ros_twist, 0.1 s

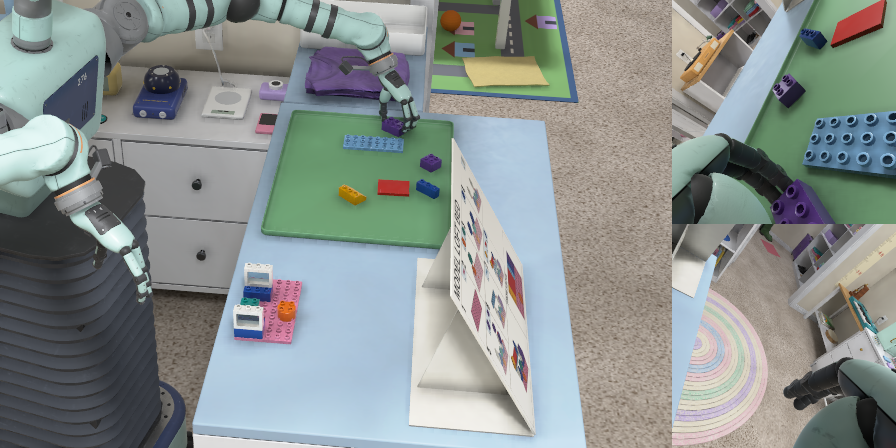R 413 -389 272, 0 0 -100, 93 -38 0, 81, tips 13 -10 103, 18 89 104, 3 90 105. L 563 560 24, 0 0 -100, -92 38 0, 45, tips 13 -9 105, 18 -66 106, 4 -67 105. Base. Camera 1026 -1397 1204, -23 77 -59, 95 31 3

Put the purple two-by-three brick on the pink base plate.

right_twist: {linear: {x: 0.000, y: 0.000, z: 0.000}, angular: {x: 0.00, y: 0.00, z: 0.00}}
right_gripper: {position: 0.081}
right_thumb: {thumb_x: 0.000, thumb_y: 0.000, thumb_z: 0.000}
right_index: {index_x: 0.000, index_y: 0.000, index_z: 0.000}
right_middle: {middle_x: 0.000, middle_y: 0.000, middle_z: 0.000}
left_twist: {linear: {x: 0.000, y: 0.000, z: 0.000}, angular: {x: 0.00, y: 0.00, z: 0.00}}
left_gripper: {position: 0.027}
left_thumb: {thumb_x: 0.010, thumb_y: -0.069, thumb_z: -0.030}
left_index: {index_x: -0.007, index_y: 0.047, index_z: -0.011}
left_middle: {middle_x: 0.000, middle_y: 0.023, middle_z: -0.011}
cmd_vel: {linear: {x: 0.000, y: 0.000}, angular: {z: 0.00}}
